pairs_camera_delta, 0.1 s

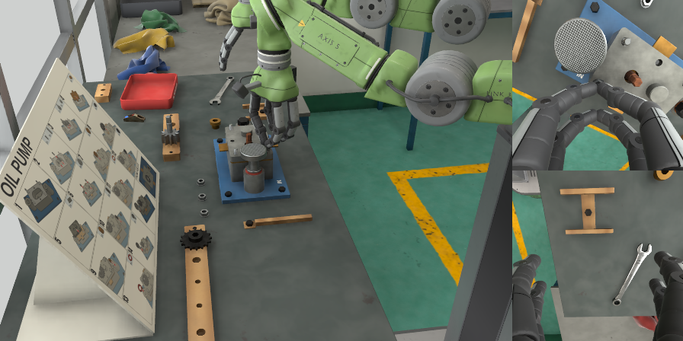R -10 -273 1339, 2 84 54, -99 9 -10, 126, tips 18 -74 147, 18 74 146, -18 74 147, -18 -75 147. L 34 -65 1046, 1 84 54, -61 -43 67, 0, tips 19 6 146, 18 -8 146, -18 -5 146, -18 5 146. Base. Camera 606, -2 -84 -54

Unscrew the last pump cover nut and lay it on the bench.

R: position x=+0 y=+0 z=+0 thumb thumb_x=+0 thumb_y=+0 thumb_z=-1 index index_x=+0 index_y=+0 index_z=+0 middle middle_x=+0 middle_y=+1 middle_z=+0 ring ring_x=+0 ring_y=+0 ring_z=+0 | L: position x=-7 y=-1 z=+5 rotation rx=-0.5 ry=-22.1 rz=-14.3 thumb thumb_x=+0 thumb_y=-20 thumb_z=-11 index index_x=+0 index_y=+32 index_z=-19 middle middle_x=+0 middle_y=+29 middle_z=-18 ring ring_x=+0 ring_y=-29 ring_z=-19 | base forward=+0 left=+0 turn_left=+0.0
